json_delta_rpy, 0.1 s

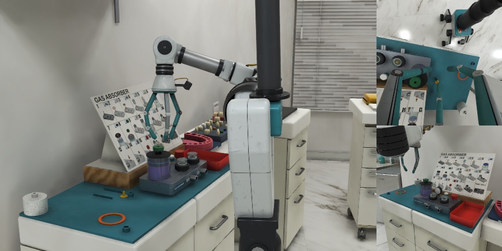R 350 -453 230, -1 18 -98, 57 81 14, 48, tips 0 -31 199, 26 15 200, -26 16 200. Base. Camera -52 1100 665, 19 -95 -24, -98 -20 -1

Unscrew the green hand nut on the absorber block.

{"arm": {"position": {"x": -0.5, "y": -6.9, "z": 0.6}, "rotation": {"roll": -0.1, "pitch": 0.5, "yaw": -2.0}}}
